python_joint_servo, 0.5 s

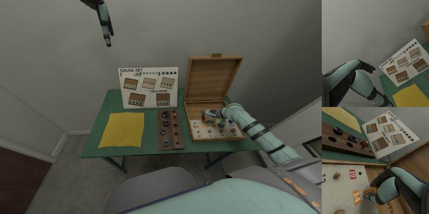R joints -7 51 -1 104 77 -64 2, 381 -401 68, 0 0 -100, 92 38 0, 16, tips 13 23 104, 18 50 105, 4 53 106. L joints 124 47 -82 87 124 -101 98, 487 41 544, 0 0 -100, -100 0 0, 81, tips 13 10 103, 18 -89 104, 3 -90 105. Torso joints 390. Base. Head -14 49. Camera 75 -21 658, 63 -16 -76, -25 -97 0
right.servo_j([-0.114, 0.894, -0.024, 1.817, 1.347, -1.122, 0.030])
right.gripper.move(0.016)
right.move_thumb(0.013, 0.023, 0.104)
right.move_index(0.018, 0.050, 0.105)
right.move_middle(0.004, 0.053, 0.106)
left.servo_j([2.159, 0.827, -1.435, 1.524, 2.158, -1.757, 1.716])
left.gripper.move(0.081)
left.move_thumb(0.013, 0.010, 0.103)
left.move_index(0.018, -0.089, 0.104)
left.move_middle(0.003, -0.090, 0.105)
torso.move(0.390)
base.move(0.000, 0.000, 0.000)
head.move(-0.248, 0.851)

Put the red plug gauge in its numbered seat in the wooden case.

right.servo_j([0.015, 0.921, -0.089, 1.953, 1.309, -1.281, 0.321])
right.gripper.move(0.054)
right.move_thumb(0.013, 0.006, 0.104)
right.move_index(0.018, 0.072, 0.105)
right.move_middle(0.004, 0.072, 0.105)
left.servo_j([2.159, 0.828, -1.434, 1.521, 2.159, -1.758, 1.712])
